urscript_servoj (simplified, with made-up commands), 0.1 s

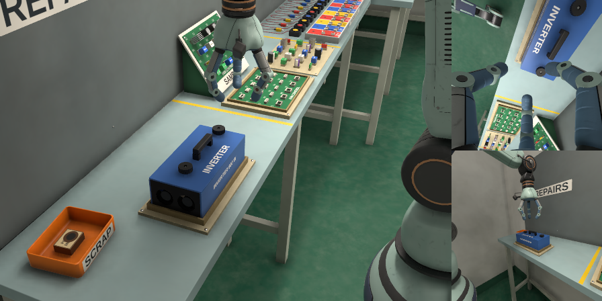R joints 14 -7 109 3 67 -7, 351 -80 210, -1 0 -100, 99 -13 -1, 59, tips 0 -38 147, 33 19 147, -32 19 147. Torso joints 148. Base. Camera 48 700 613, 33 -77 -54, -92 -39 0
servoj([0.2379, -0.1195, 1.9067, 0.0495, 1.1657, -0.1230])
rq_move(149)
set_thumb([0.000, -0.038, 0.147])
set_index([0.033, 0.019, 0.147])
set_middle([-0.032, 0.019, 0.147])
set_torso([0.148])
set_base([0.000, 0.000, 0.0000])

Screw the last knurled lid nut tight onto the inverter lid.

servoj([0.2300, -0.1543, 1.9234, 0.0499, 1.1868, -0.4620])
rq_move(148)
set_base([0.000, 0.000, 0.0001])
